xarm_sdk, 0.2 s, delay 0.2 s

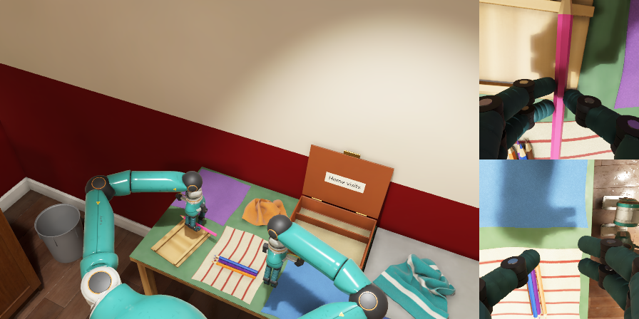R 410 -182 159, 0 0 -100, -100 0 0, 34, tips 0 -26 145, 12 25 147, -12 25 147. L 547 182 71, 5 -1 -100, 99 -14 5, 6, tips 0 12 145, 12 -11 146, -12 -11 146. Base. Camera -341 -406 1336, 68 32 -66, 43 -90 0
right.set_servo_cartesian([409.7, -181.6, 158.7, -179.8, -0.1, -90.1])
right.set_gripper_position(229)
right.move_thumb(0.0, -26.1, 145.5)
right.move_index(11.5, 24.9, 146.7)
right.move_middle(-11.5, 24.9, 146.7)
left.set_servo_cartesian([547.0, 181.9, 71.1, 177.3, -0.1, 81.9])
left.set_gripper_position(42)
left.move_thumb(0.0, 12.1, 145.2)
left.move_index(11.5, -11.1, 146.4)
left.move_middle(-11.5, -11.3, 146.3)
base.move(0.0, 0.0, 0.0)

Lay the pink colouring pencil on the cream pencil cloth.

right.set_servo_cartesian([409.7, -181.5, 158.9, -179.8, -0.1, -90.1])
right.set_gripper_position(232)
right.move_thumb(0.0, -26.3, 145.8)
right.move_index(11.5, 25.3, 146.8)
right.move_middle(-11.5, 25.3, 146.8)
left.set_servo_cartesian([519.9, 118.5, 73.9, 172.0, 0.0, 84.7])
left.set_gripper_position(0)
left.move_thumb(0.0, 4.3, 142.1)
left.move_index(11.5, -4.8, 144.2)
left.move_middle(-11.5, -5.5, 144.3)
